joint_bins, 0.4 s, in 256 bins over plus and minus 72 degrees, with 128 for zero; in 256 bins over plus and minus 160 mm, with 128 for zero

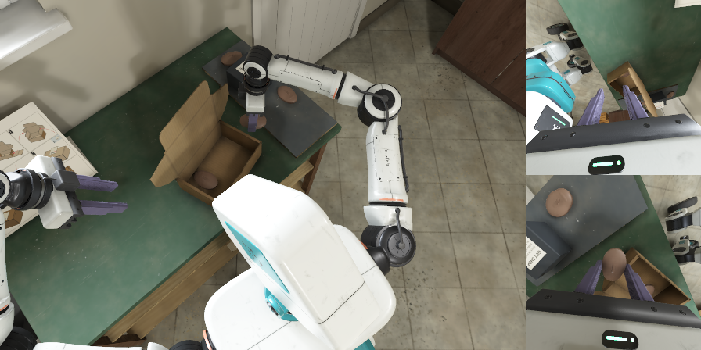R joints 108 32 -104 74 107 -86 -19, 565 -195 123, 5 7 -100, -86 51 -1, 54. L joints 118 53 -79 85 129 -104 -42, 430 219 334, 0 -47 -88, 100 0 0, 45. Torso joints 206. Base. Camera 52 79 1052, 33 -21 -92, -51 -86 1

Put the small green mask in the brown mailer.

133 115 126 143 130 134 187 102 128 128 128 128 128 128 128 90 128 128 128 128
